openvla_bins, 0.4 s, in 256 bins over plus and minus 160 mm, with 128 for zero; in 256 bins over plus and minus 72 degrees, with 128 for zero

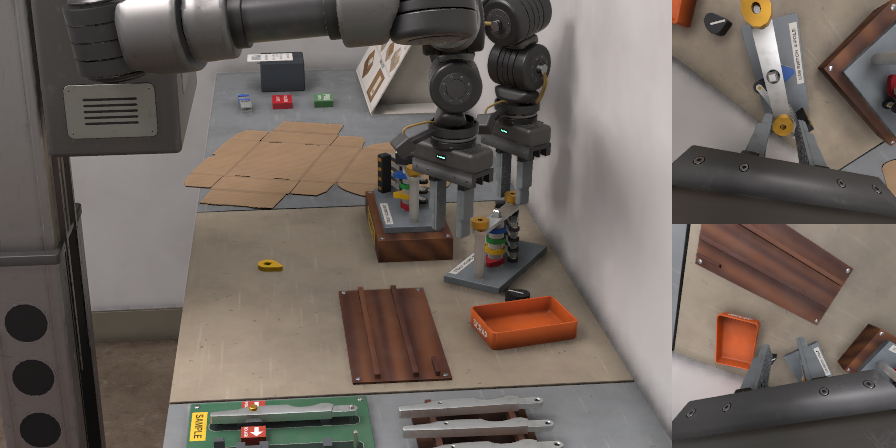R 164 0 1599, 1 93 37, -69 -26 68, 36. L 281 -50 1781, 1 93 37, -55 -30 78, 33. Base. Camera 730, -2 -93 -37

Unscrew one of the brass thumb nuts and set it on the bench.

128 128 128 128 128 128 83 129 127 127 129 176 146 76 128 128 128
